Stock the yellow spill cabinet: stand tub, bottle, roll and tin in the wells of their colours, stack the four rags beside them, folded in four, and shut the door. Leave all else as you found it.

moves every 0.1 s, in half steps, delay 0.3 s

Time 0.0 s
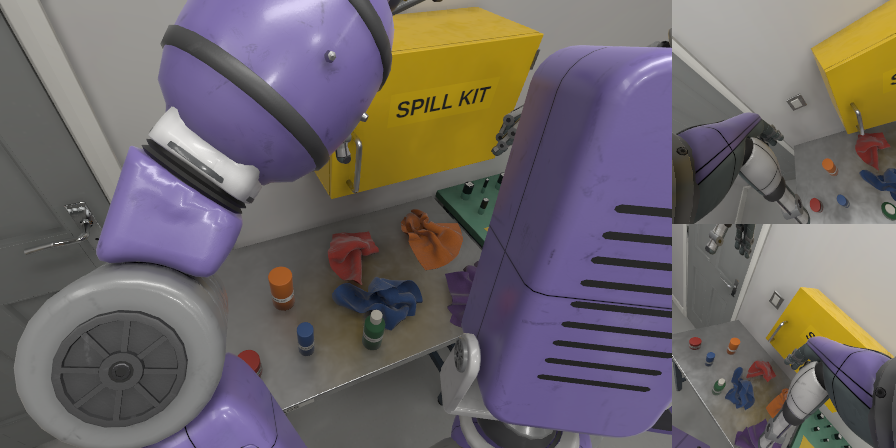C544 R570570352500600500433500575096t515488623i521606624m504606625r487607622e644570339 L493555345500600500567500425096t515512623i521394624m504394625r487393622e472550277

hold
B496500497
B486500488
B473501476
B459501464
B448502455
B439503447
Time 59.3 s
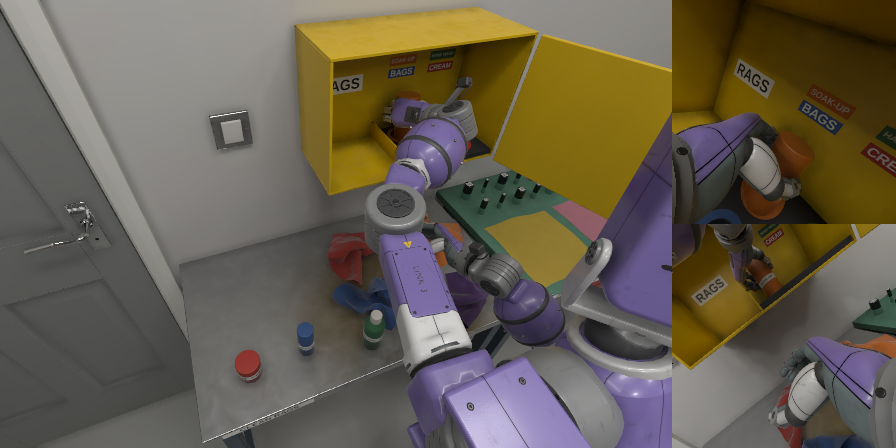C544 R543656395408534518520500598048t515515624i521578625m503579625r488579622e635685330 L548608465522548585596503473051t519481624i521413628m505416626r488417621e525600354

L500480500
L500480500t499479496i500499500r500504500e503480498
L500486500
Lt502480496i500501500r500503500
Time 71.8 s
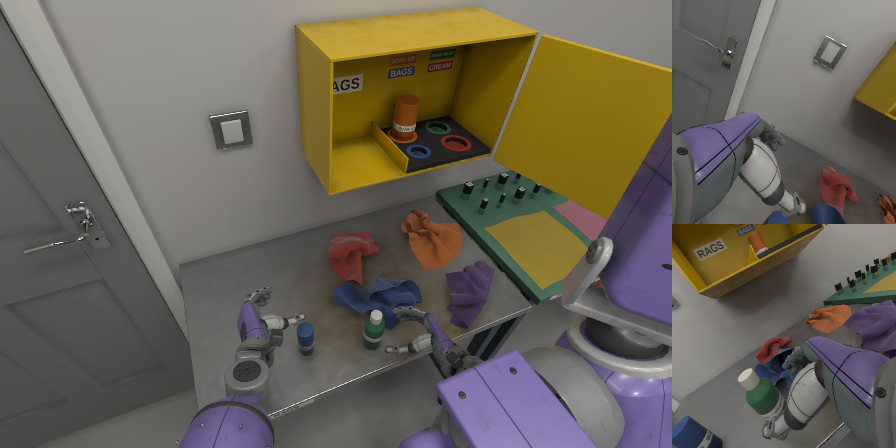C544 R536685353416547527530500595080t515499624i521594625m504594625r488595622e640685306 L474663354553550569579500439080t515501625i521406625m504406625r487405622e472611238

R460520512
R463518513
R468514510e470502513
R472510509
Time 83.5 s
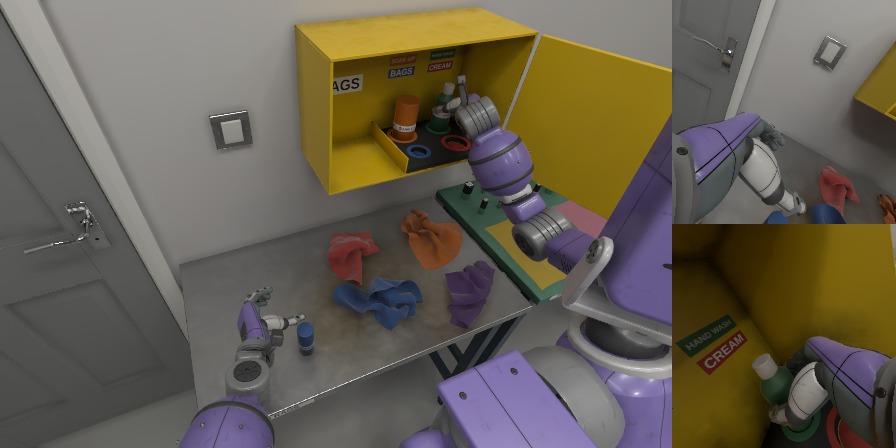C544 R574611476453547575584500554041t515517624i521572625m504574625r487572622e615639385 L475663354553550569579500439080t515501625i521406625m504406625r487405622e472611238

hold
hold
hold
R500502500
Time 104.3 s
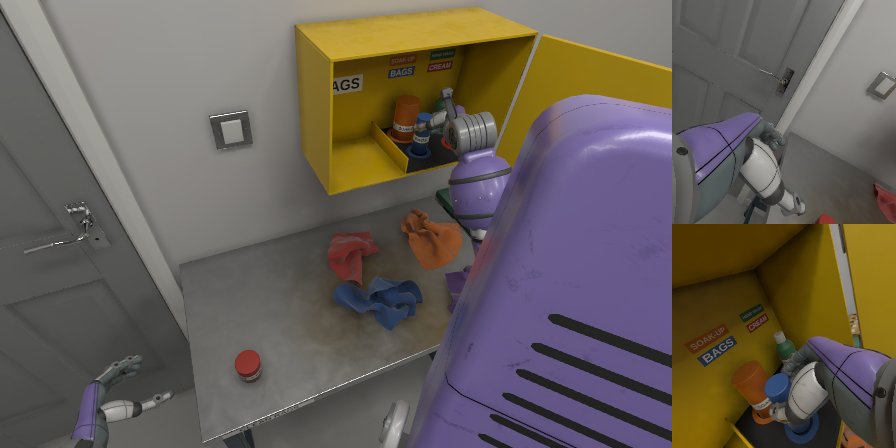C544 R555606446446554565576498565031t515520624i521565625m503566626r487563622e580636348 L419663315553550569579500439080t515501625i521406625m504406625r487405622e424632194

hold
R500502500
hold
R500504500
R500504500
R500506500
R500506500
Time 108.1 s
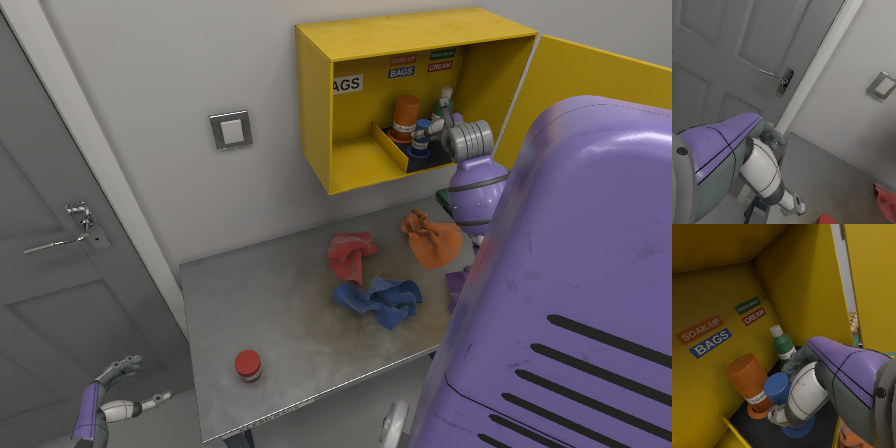C544 R555611446446554565576498565041t515515625i521570626m504572626r487568622e581638347 L419663315553550569579500439080t515501625i521406625m504406625r487405622e424632194

hold
hold
hold
hold
hold
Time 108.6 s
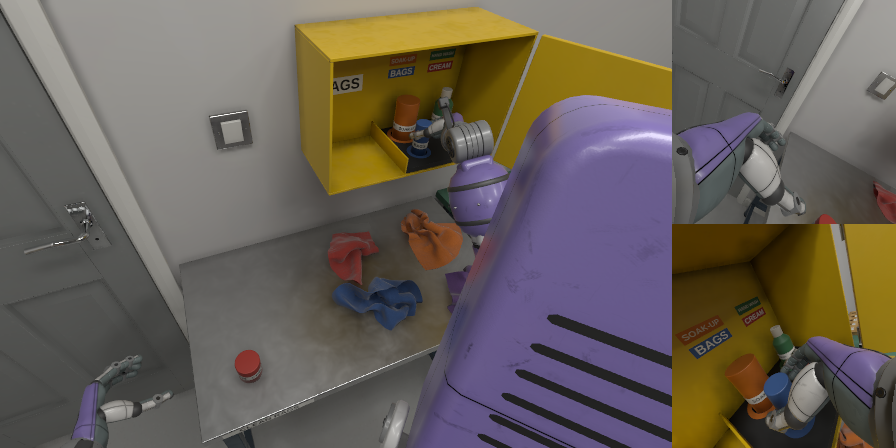C544 R555611446446554565576498565058t515510624i521583626m504583626r487583622e581638347 L419663315553550569579500439080t515501625i521406625m504406625r487405622e424632194

R500498500
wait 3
R506498491
R513496484
R517494479
R519494478
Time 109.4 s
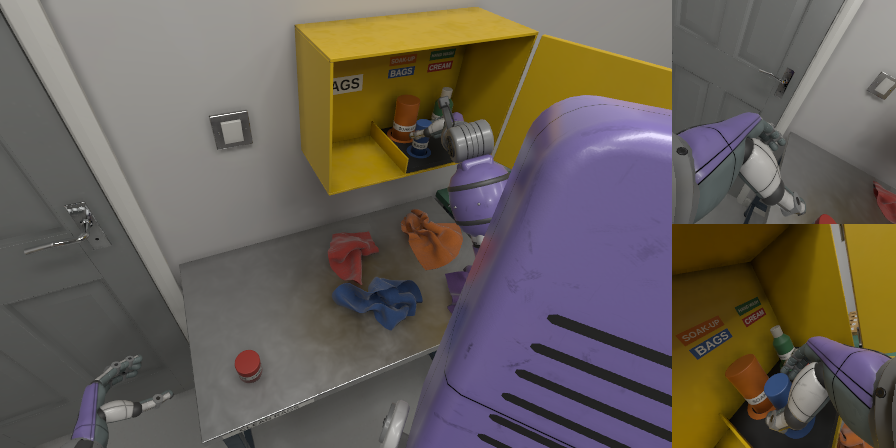C544 R556611445446554565576498565058t515510624i521583626m504583626r487583622e582639347 L419663315553550569579500439080t515501625i521406625m504406625r487405622e424632194

R520494477
R524496474
R528494467
R534494460
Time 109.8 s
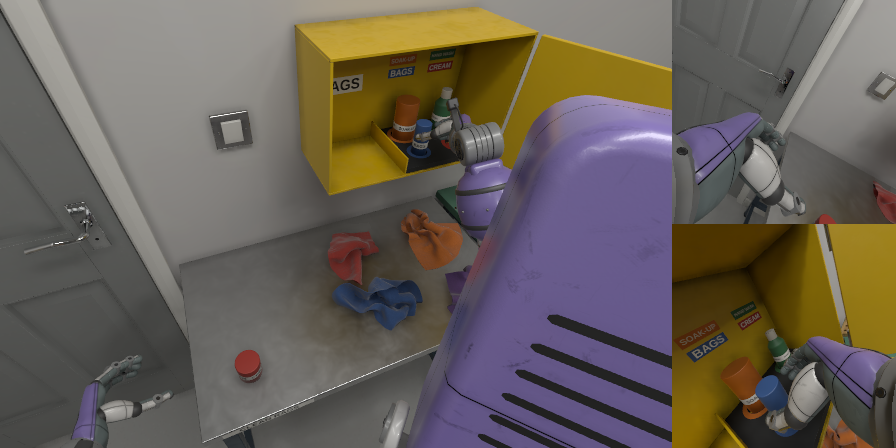C544 R559610441446554565576498565058t515510624i521583626m504583626r487583622e585641345 L419663315553550569579500439080t515501625i521406625m504406625r487405622e424632194

R537492458
R539492454
R541492453
R538494455
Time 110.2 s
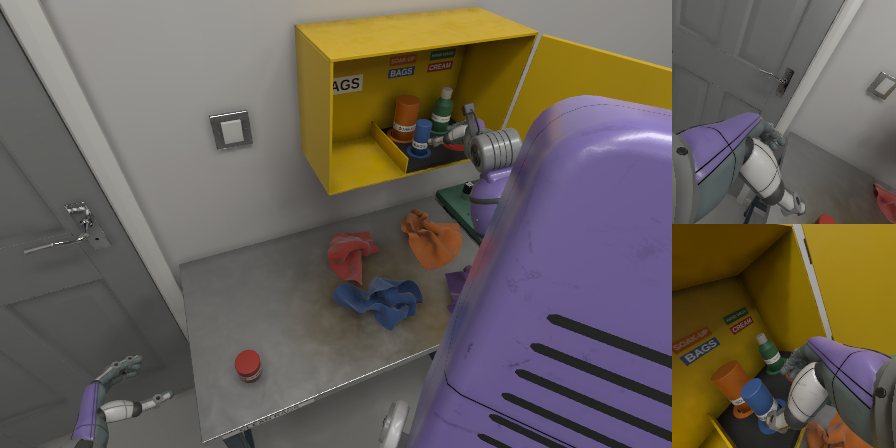C544 R566608433446554565576498565058t515510624i521583626m504583626r487583622e590644343 L419663315553550569579500439080t515501625i521406625m504406625r487405622e424632194

R526496470e527504489
hold
hold
hold
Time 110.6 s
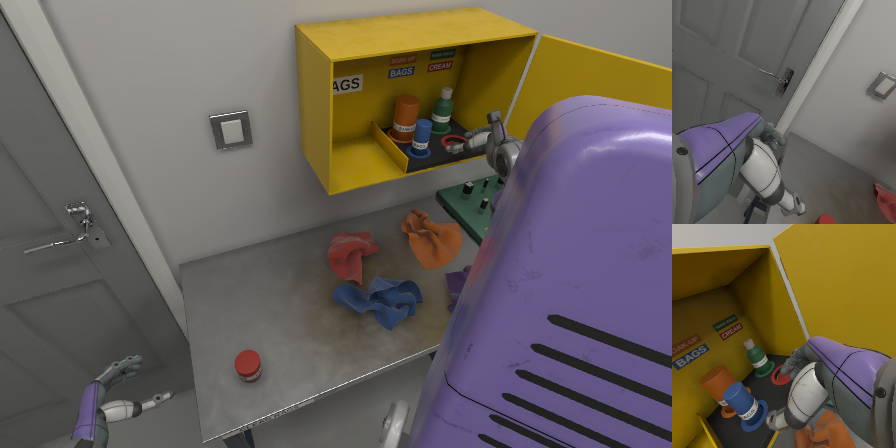C544 R573607425446554565576498565058t515510624i521583626m504583626r487583622e596646340 L419663315553550569579500439080t515501625i521406625m504406625r487405622e424632194

hold
R472516476500494500500t500498501i500503500m500502500r500503500
R440532451498490501500t500492501i500508500m500508500r500508500
R423542436497488499500t500487500i500513499m500513499r500513500
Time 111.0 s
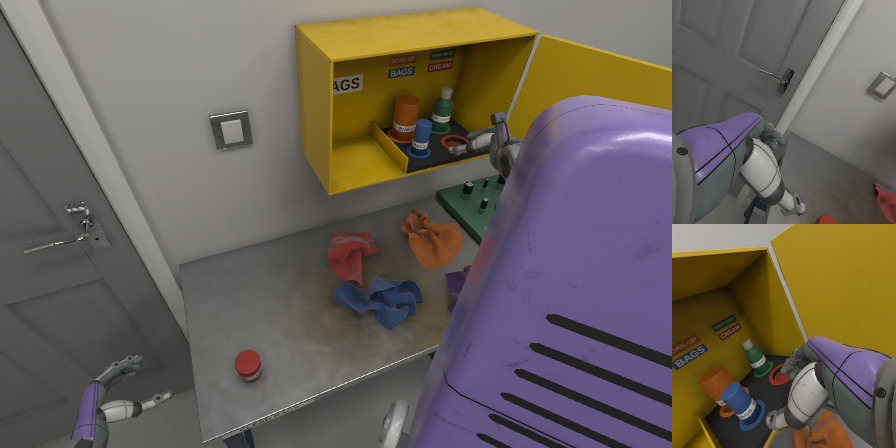C544 R573607425446554565576498565058t515510624i521583626m504583626r487583622e597646340 L419663315553550569579500439080t515501625i521406625m504406625r487405622e424632194

R424538438497488499500i500511500
R424540438497486499500
R425540439497486499500i500502500e484534477
R424542438497486499500
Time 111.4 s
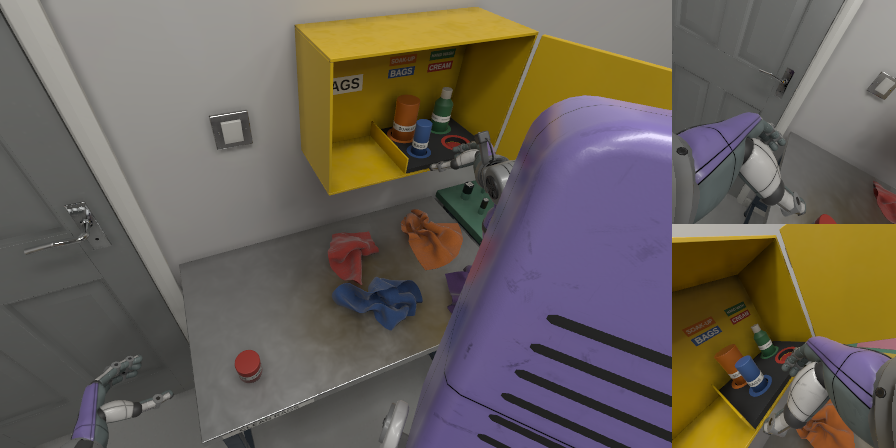C544 R559614413442555560571499570081t515499625i521595625m504595625r487595622e593654336 L419663315553550569579500439080t515501625i521406625m504406625r487405622e424632194

R425540439497488499500
R425542439497488499500
R426544444499486498500
R426548444498486497500e479530473
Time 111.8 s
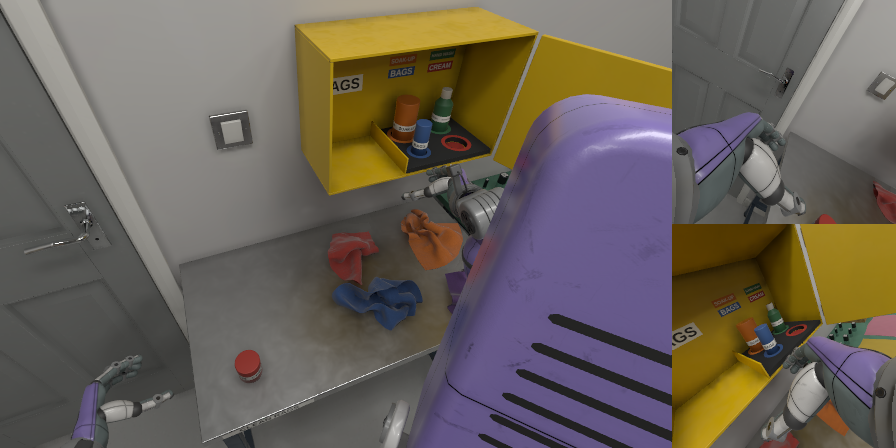C544 R544623400437556554564500576085t515497624i521597625m504596625r487597622e589661331 L419663315553550569579500439080t515501625i521406625m504406625r487405622e424632194

R426550444496486498500e479528473
R426550444496488498500e477528472
R425550447498488497500e475528471
R425552447497486495500e475526471
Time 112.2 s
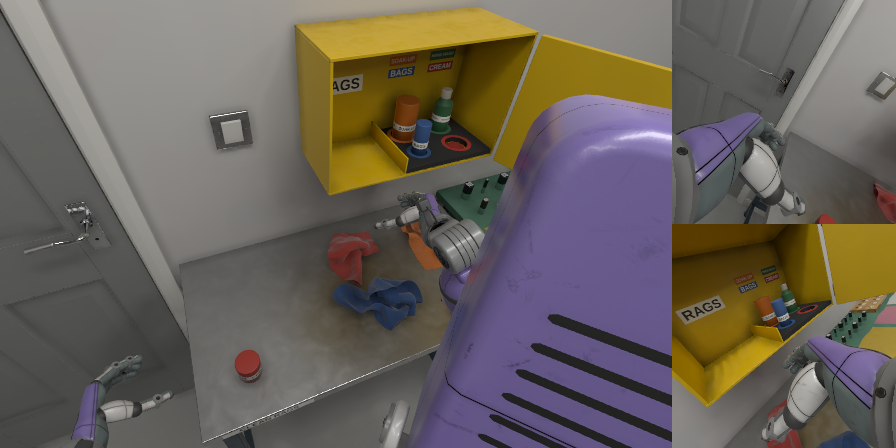C544 R528632388433558547557500582085t515497624i521597625m504597625r487597622e584668325 L419663315553550569579500439080t515501625i521406625m504406625r487405622e424632194

R425552447497486495500e476524468
R424552445498488497500e474524469
R426554444498488497500
R427552445498488497500
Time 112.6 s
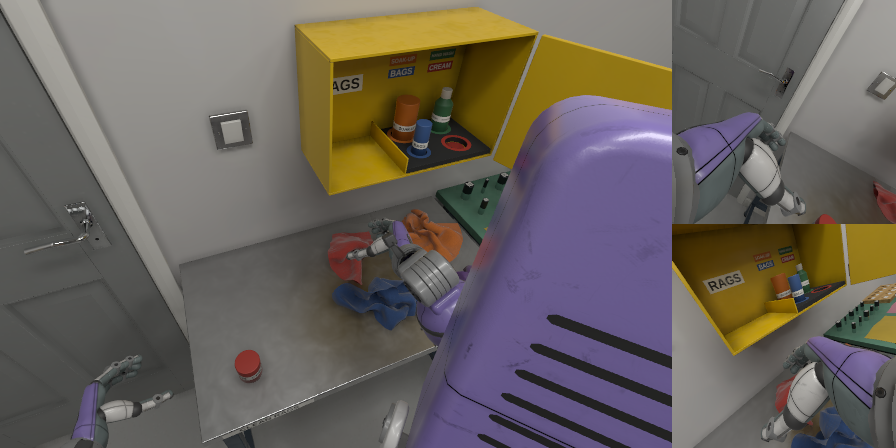C544 R513643377431560540550500587085t515497624i521597625m504597625r487597622e579673319 L419663315553550569579500439080t515501625i521406625m504406625r487405622e424632194

R425552447498486497500
R427552448498488497500e476512475
R426552444498488497500e487502495
R429548444499490498500e485502496
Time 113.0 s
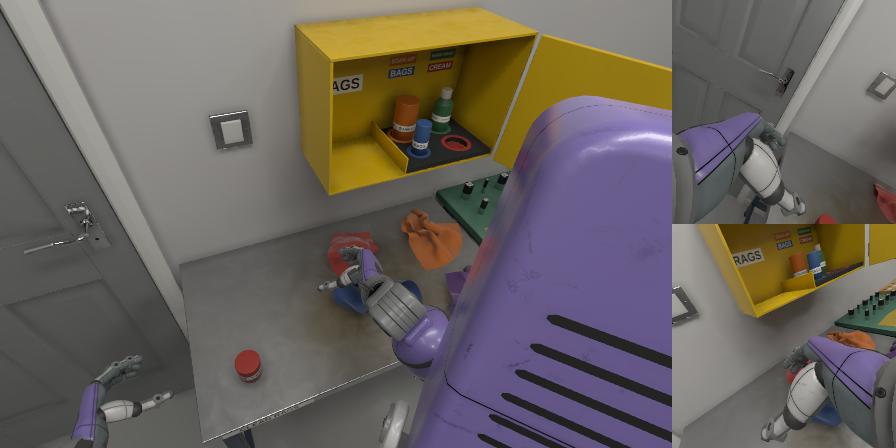C544 R498653366429563533542500591085t515497624i521597625m504597625r487597622e573677312 L419663315553550569579500439080t515501625i521406625m504406625r487405622e424632194

R429550444499490498500e476508482
R428550443497490499500e467512469
R428550440498490501500e465512466
R429548441500492500500e466510467
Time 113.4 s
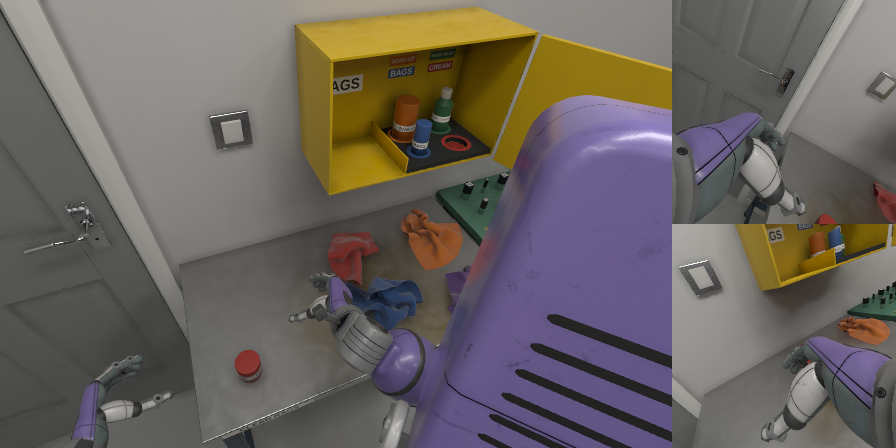C544 R483664354428564528536500593085t515497624i521597625m504597625r487597622e568679309 L419663315553550569579500439080t515501625i521406625m504406625r487405622e424632194

R430550443500492500500e466508467
R436550451500494500500e468504471
R445552462500494500500
R454550475
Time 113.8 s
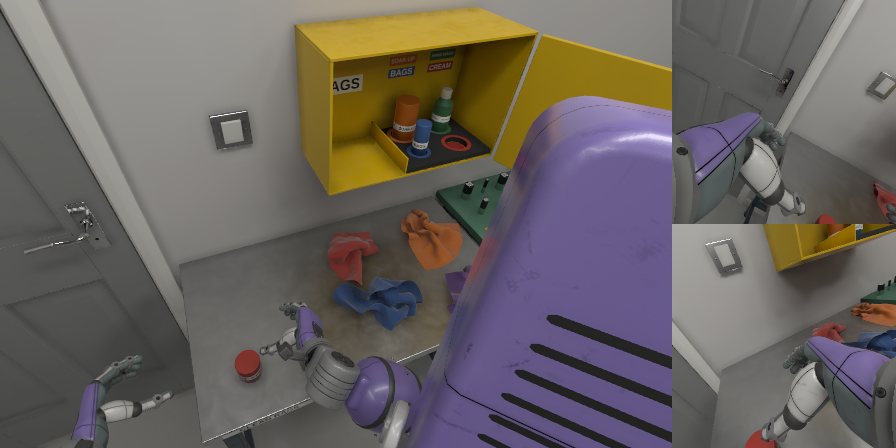C544 R470673344427564524531500595085t515497624i521597625m504597625r487597622e563680304 L419663315553550569579500439080t515501625i521406625m504406625r487405622e424632194

R464550486498496501500
R474552493
R481548501e498502497
R488542503
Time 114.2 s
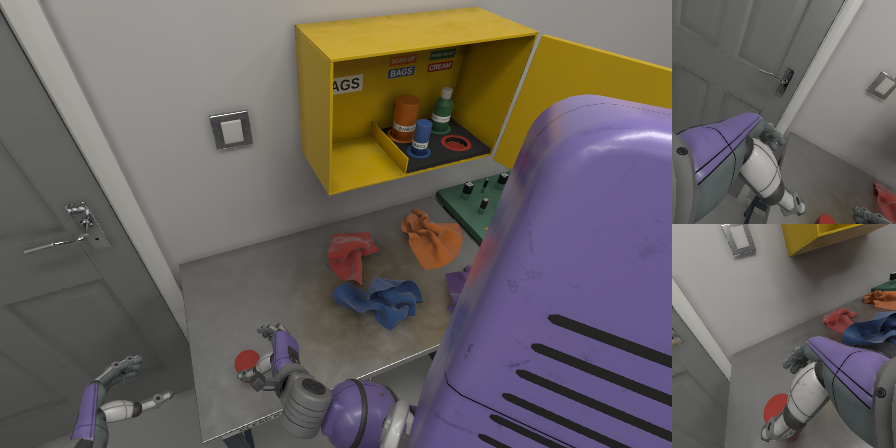C544 R458685337426564521527500596085t515497624i521597625m504597625r487597622e557681298 L419663315553550569579500439080t515501625i521406625m504406625r487405622e424632194

R493534504
R498522501
hold
hold
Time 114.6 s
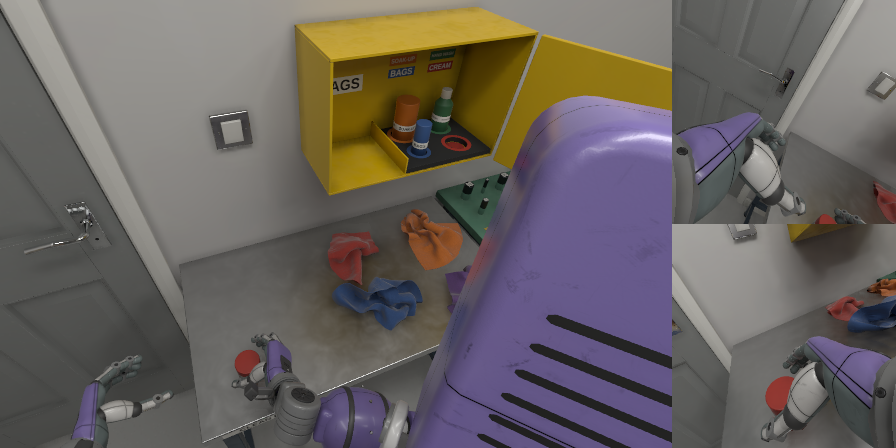C544 R455694337426564520527500596085t515497624i521597625m504597625r487597622e556682297 L419663315553550569579500439080t515501625i521406625m504406625r487405622e424632194

hold
Rt500506500i500495500m500494500r500496500
hold
Rt500506500i500495500m500494500r500496500
Rt500506500i500495500m500495500r500496500
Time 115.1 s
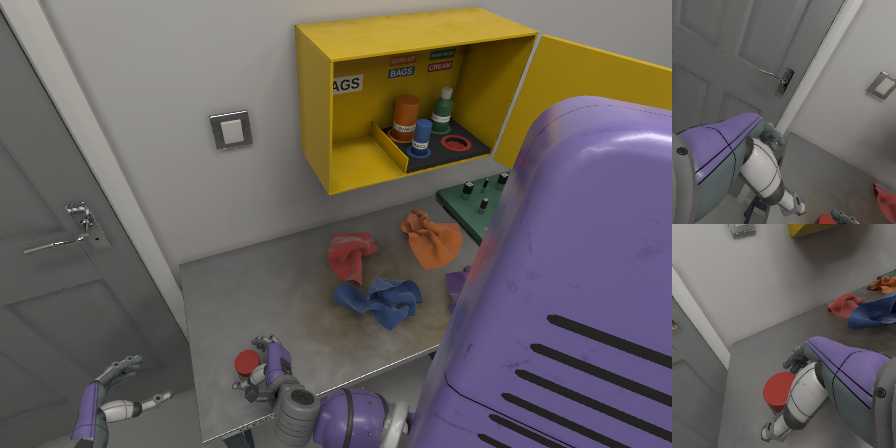C544 R455695337426564520527500596083t515498624i521596625m504596625r487596622e557682297 L419663315553550569579500439080t515501625i521406625m504406625r487405622e424632194

Rt500506500i500495500m500495500r500496500
Rt499505500i500495500m500495500r500496500
Rt499505500i500495500m500495500r500496500
Rt500505500i500495500m500495500r500496500
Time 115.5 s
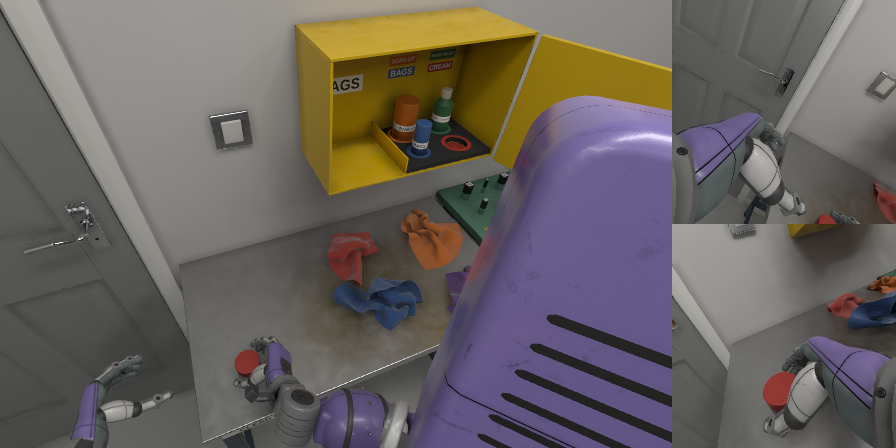C544 R455695337426564520527500596069t516505624i521590625m504589625r487591622e557682297 L419663315553550569579500439080t515501625i521406625m504406625r487405622e424632194

Rt500505500i500495500m500495500r500495500
Rt500504500i500495500m500495500r500495500
Rt500504500i500495500m500495500r500495500
Rt500499500i500495500m500495500r500495500
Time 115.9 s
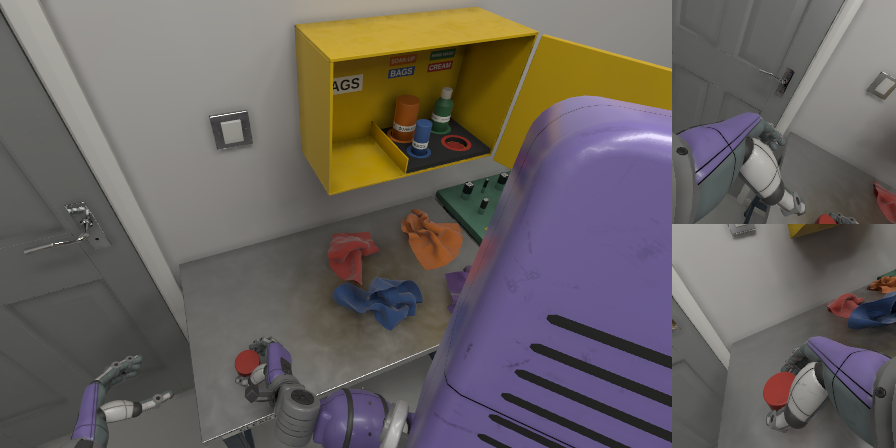C544 R455695337426564520527500596055t515512624i521583625m504582625r487585622e557682297 L419663315553550569579500439080t515501625i521406625m504406625r487405622e424632194

Ri500495500m500501500r500495500
Rt500508500i500497500m500499500r500494500
Rt501518498i500495499m500498499
Rt502525496i500491499m500494499
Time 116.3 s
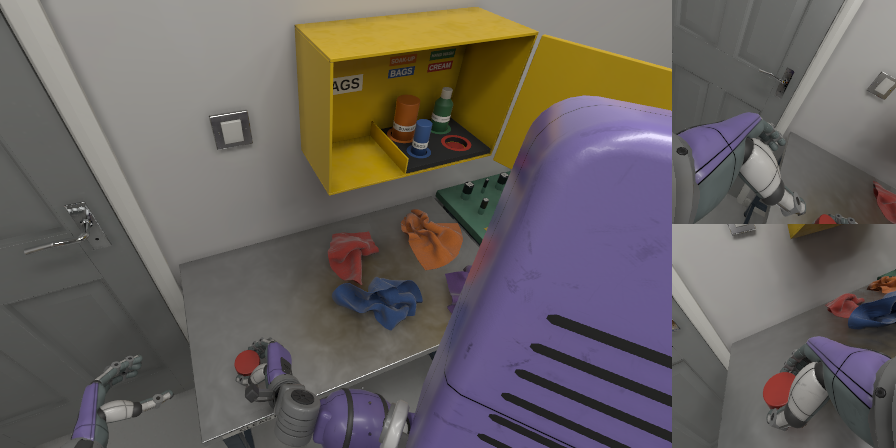C544 R455695337426564520527500596052t515511624i521578625m504578625r487579622e557682297 L419663315553550569579500439080t515501625i521406625m504406625r487405622e424632194

Rt501522496i500489498
Rt501522496i500486498m500491499r500496499
Rt501521496
hold
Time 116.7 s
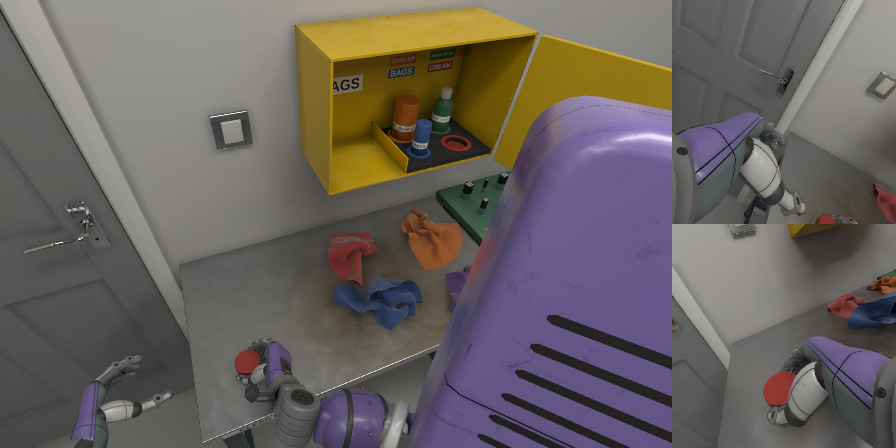C544 R455695337426564520527500596048t515516624i521579625m504580625r487576622e557682297 L419663315553550569579500439080t515501625i521406625m504406625r487405622e424632194

hold
R500492500
R500484500
R498472501
R500466500e491494508
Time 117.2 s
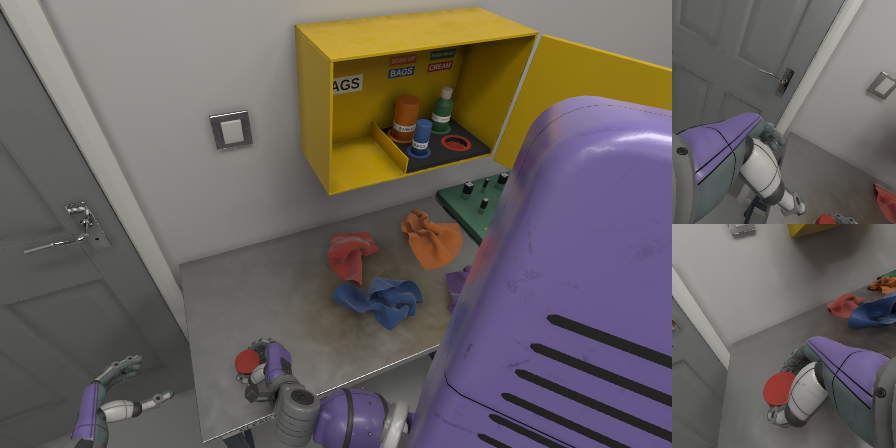C544 R455694337426564520527500596048t515515624i521578625m503579626r487574621e557682297 L419663315553550569579500439080t515501625i521406625m504406625r487405622e424632194

R500460500e491494511
R500460500502500499500e489494509
R500472500
hold
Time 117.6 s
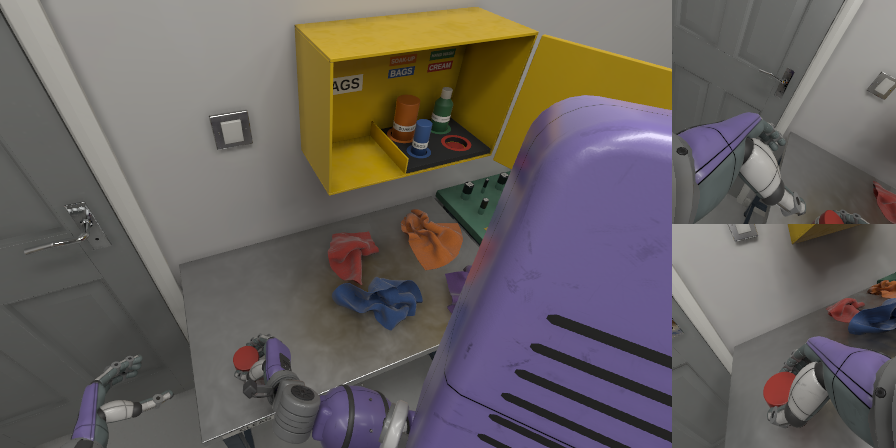C544 R455688337426564520527501596048t515515624i521578625m503579626r487574621e555681298 L419663315553550569579500439080t515501625i521406625m504406625r487405622e424632194

hold
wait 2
R523472520500506500500
R546442544500510500500
R561426558500512500500e515492533
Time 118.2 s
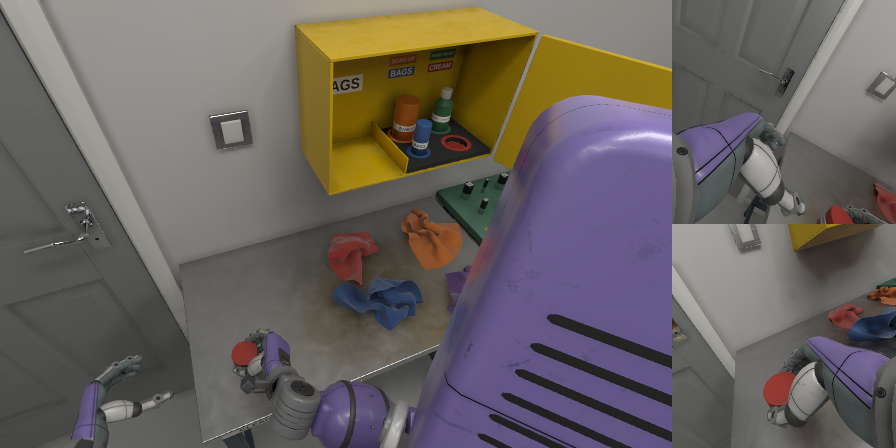C544 R455685337426565521527500596048t515515624i521578625m503579626r487574621e554680299 L419663315553550569579500439080t515501625i521406625m504406625r487405622e424632194

R561428558500512500500e514488539
R561428558500512500500e511486538
R560432556500512500500e509486535
R565434557500514500500e510486537
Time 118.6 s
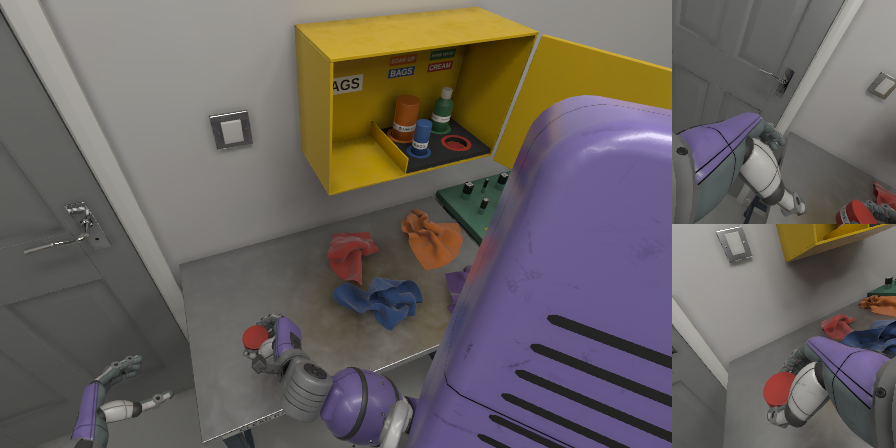C544 R464673346428564525533500594048t515515624i521578625m503579626r487574621e557679304 L419663315553550569579500439080t515501625i521406625m504406625r487405622e424632194

R567438556500514500500e513484537
R571440559500514500500e516482538
R571444559500512500500e517482537
R571446559502512499500e517482537
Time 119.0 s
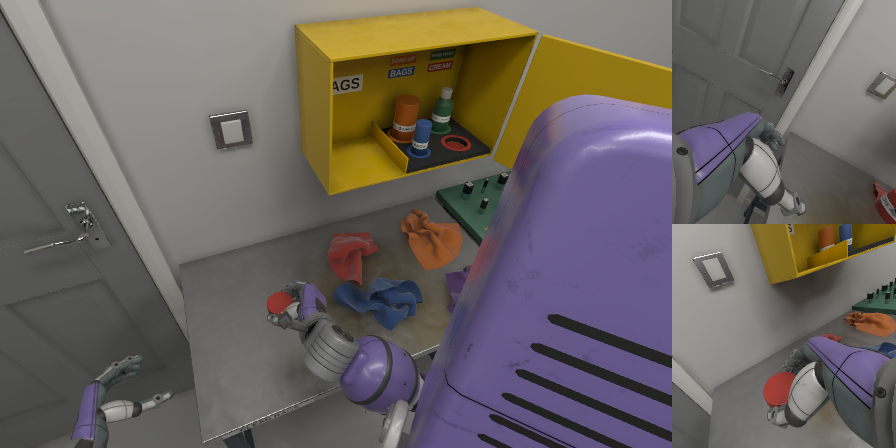C544 R477660357430564531541500591048t515515624i521578625m503579626r487574621e559676312 L419663315553550569579500439080t515501625i521406625m504406625r487405622e424632194

R572444560502514499500e517478539
R572444560500514500500e518474541
R572446557500514500500e527468547
R572446557500514500500t500522496i499487498m501491498r501498500e530464548
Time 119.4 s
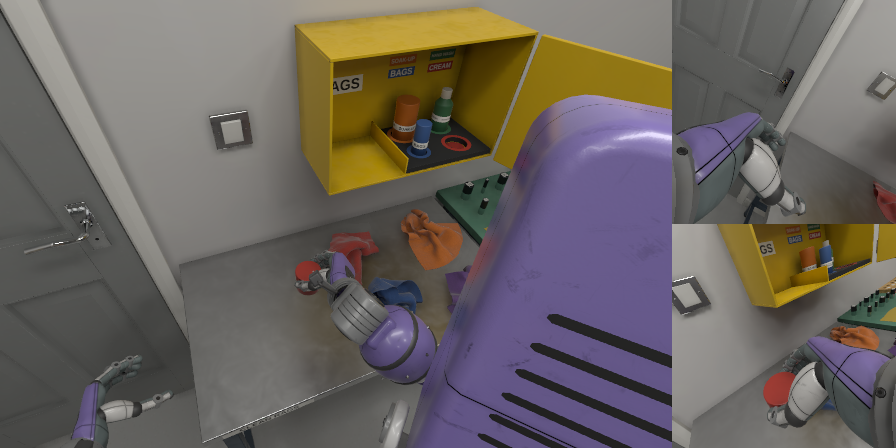C544 R492648369433564538549500587048t515515624i521578625m503579626r487574621e563672319 L419663315553550569579500439080t515501625i521406625m504406625r487405622e424632194

R575444558502514499500e527464544
R574448556500514500500e525468537
R578448556500514500500
R580450550500514500500
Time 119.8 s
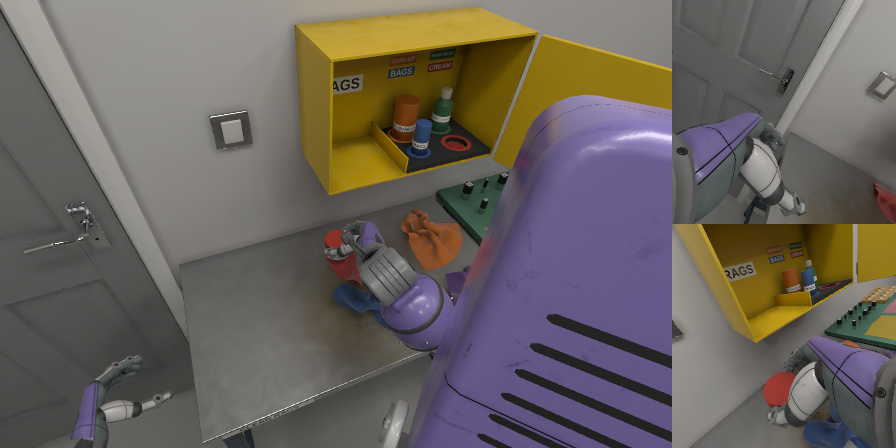C544 R507637381437564544557500582048t515515624i521578625m504579626r488574622e568665328 L419663315553550569579500439080t515501625i521406625m504406625r487405622e424632194

R583450548502514499500
R585452547502516499500e537464530
R586452548500516500500e547458531
R586454546500516500500e545458528
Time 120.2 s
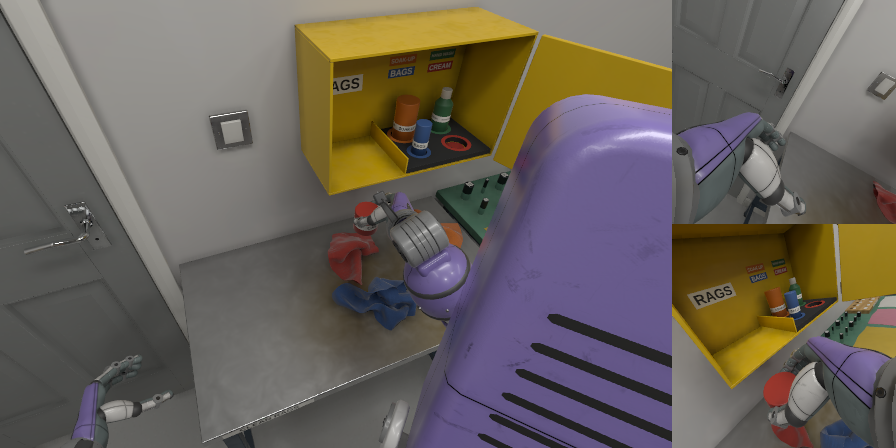C544 R523627392441564549565500576048t515515624i521578625m504579626r488574622e573659334 L419663315553550569579500439080t515501625i521406625m504406625r487405622e424632194

R586452546500514500500
R585456547500514500500
R584458550502514499500
R585466551502516499500
